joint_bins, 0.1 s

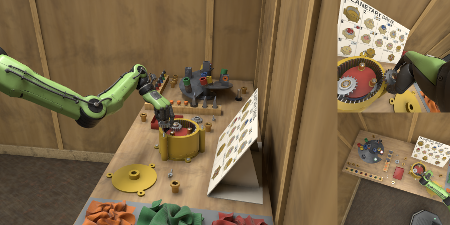R joints 23 49 75 -109 97, 414 -629 173, 0 -14 -99, -52 -85 12, 32, tips 14 15 124, 14 78 125, 6 45 63, -10 43 56. Torso joints 739. Base. Camera -715 -929 782, 87 22 -44, 23 -97 -2

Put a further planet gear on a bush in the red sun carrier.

135 125 114 139 125 44 128 128 128 128 128 128 128 128 128 128 128 128 128 128 128 128
